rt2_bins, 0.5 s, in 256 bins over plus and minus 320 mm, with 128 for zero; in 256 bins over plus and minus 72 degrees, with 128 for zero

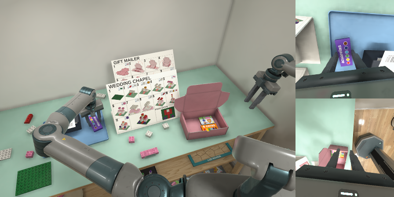R 648 -203 213, -8 25 -97, -96 -29 0, 41. L 570 658 24, 10 9 -99, -62 78 0, 54. Base. Camera -167 222 987, 71 10 -70, 13 -99 -1

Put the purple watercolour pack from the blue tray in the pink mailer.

0 128 128 128 128 128 128 174 103 98 163 128 127 122 177 128 128 128
